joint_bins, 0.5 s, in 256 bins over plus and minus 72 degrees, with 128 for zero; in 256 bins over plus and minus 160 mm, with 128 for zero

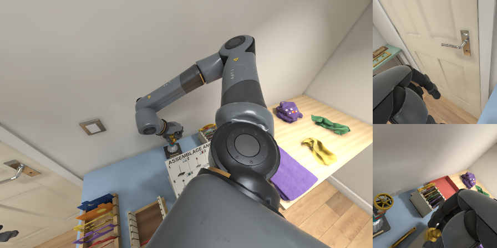R joints 95 90 -112 124 -106 95 -30, 372 -350 316, -3 -2 -100, -16 -99 2, 21, tips 17 27 123, 25 64 124, 6 64 124, -13 42 57. L joints 48 79 -51 117 -129 67 -88, 546 209 331, 11 -26 -96, -85 -52 4, 26, tips 17 -17 123, 26 -75 125, 6 -43 75, -13 -40 66. Torso joints 844. Base. Head -55 45. Camera 96 -67 802, 41 -58 -70, -82 -57 0

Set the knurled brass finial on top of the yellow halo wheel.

120 118 123 97 123 109 112 16 128 128 128 128 128 128 128 128 128 128 129 127 128 128 128 128 128 128 128 68 128 128 128 128 128 128 128 128 128 128 128 128 128 128 128 128 128 128
